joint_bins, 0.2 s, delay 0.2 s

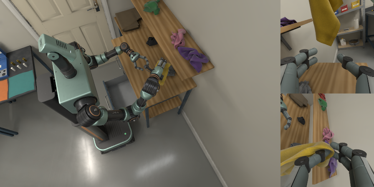R joints 37 -2 123 45 -95 9, 568 -64 1330, 61 73 -31, 50 -6 86, 0, tips 0 -1 143, 12 14 146, -12 15 147. L joints 4 21 102 94 -68 0, 523 124 1075, 37 -91 -18, -88 -29 -37, 44, tips 0 31 145, 12 -30 147, -12 -30 146. Torso joints 807. Base. Camera 274 -606 2148, 11 43 -90, 93 -36 -6

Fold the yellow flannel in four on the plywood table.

128 126 128 126 127 127 0 128 128 128 128 128 128 128 128 128 128 129 128 129 128 127 90 128 128 128 128 128 128 128 128 128 128 128 128 128
